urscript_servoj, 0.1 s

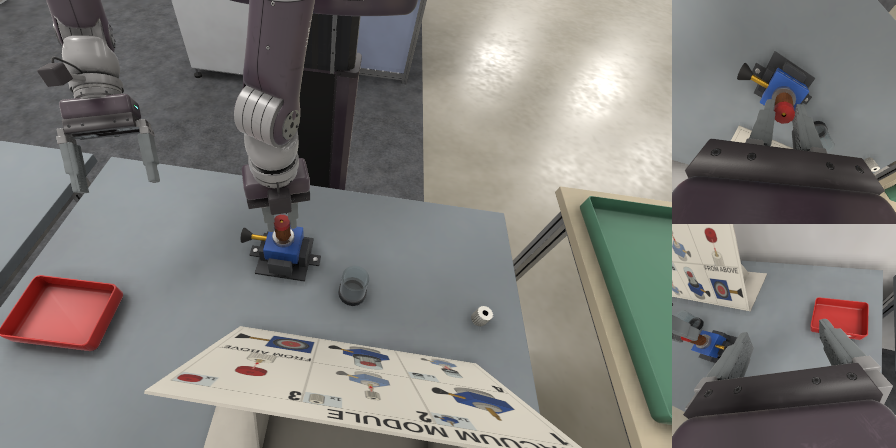R joints 21 15 90 65 130 46 10, 475 -219 1026, 73 31 -61, 39 -92 0, 94. L joints -22 55 29 74 0 22 42, 456 32 950, -1 0 -100, -35 94 0, 28. Torso joints 915. Base. Camera 800 145 1449, -58 -3 -82, -13 99 6
servoj([0.3716, 0.2558, 1.5672, 1.1402, 2.2641, 0.8000, 0.1667]) # right
rq_move(0) # right
servoj([-0.3760, 0.9653, 0.5078, 1.2884, 0.0017, 0.3844, 0.7271]) # left
rq_move(180) # left
set_torso([0.915])
set_base([0.000, 0.000, 0.0000])

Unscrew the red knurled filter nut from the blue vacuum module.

servoj([0.3709, 0.2546, 1.5681, 1.1409, 2.2656, 0.7998, 0.1654]) # right
servoj([-0.3735, 0.9603, 0.5121, 1.2905, 0.0088, 0.3832, 1.2067]) # left
rq_move(255) # left
set_base([0.000, 0.000, 0.0001])
